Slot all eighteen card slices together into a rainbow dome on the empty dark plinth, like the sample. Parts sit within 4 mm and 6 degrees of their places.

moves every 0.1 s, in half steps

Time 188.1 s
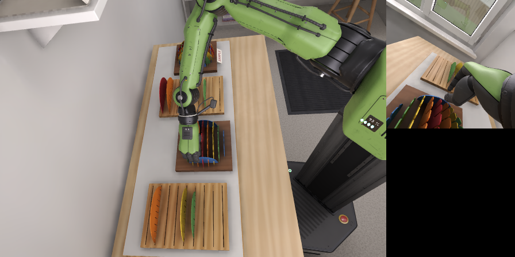C557 R472685335504599489485490402003t515534624i516559626m506544568r490540563e497586406

R502524494518512513500m500500502
R500524494524512511500t500499500m500500502r500500502
R500516494518506505500i500501500m500500502
Rm500500502
R500498502498498498500m500500502
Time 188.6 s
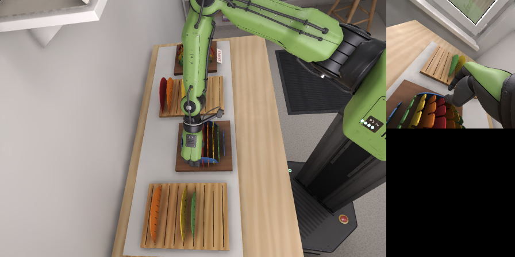C557 R471688334497600503479502402005t515533624i516560625m506544571r490540565e494582397

R500494504492496494500m500500502
R498490504492496492500m500500502
R498486500492494490500
R498478498491492486500m500500501r500500501
R494474500491494484500
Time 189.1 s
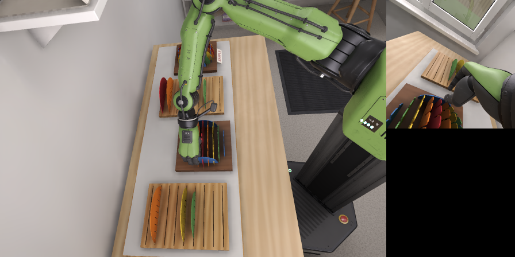C557 R471685334507600495484496401005t515533624i516561625m506544574r490540566e495583400

R482478497498514488500
R468488491504536494500
R456498490506554502500
R454502492506564508500
R454502496502568512500
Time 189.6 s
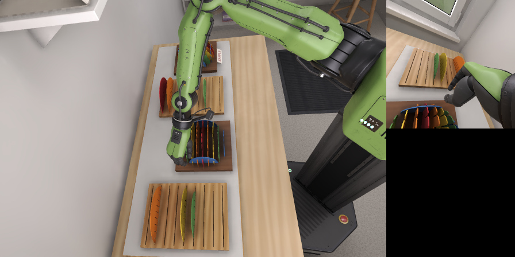C557 R461683332505600495445499416005t515533624i516561625m506544574r490540566e494580397

R454496500499566514500
R456490502495560514500
R462486503493552514500
R474486503492540512500
R484490505494526510500
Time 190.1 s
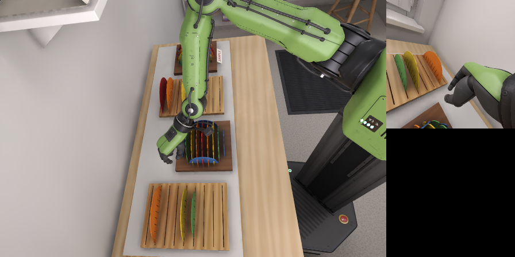C557 R451680332490599490414486451005t515533624i516561625m506544574r490540566e493577391

R492494502
R496498500500504502500
R498498500
R500500500500500500500
hold
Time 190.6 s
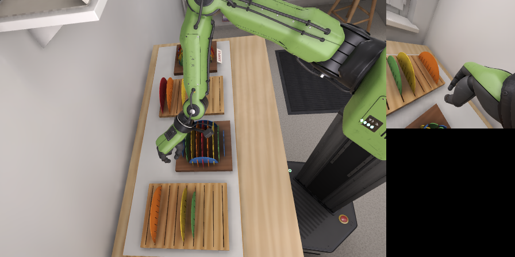C557 R450680333488599489413484454005t515533624i516561625m506544574r490540566e492577391

B500500493
B500500481
B500500467
R502498504 B500500455
B500500444
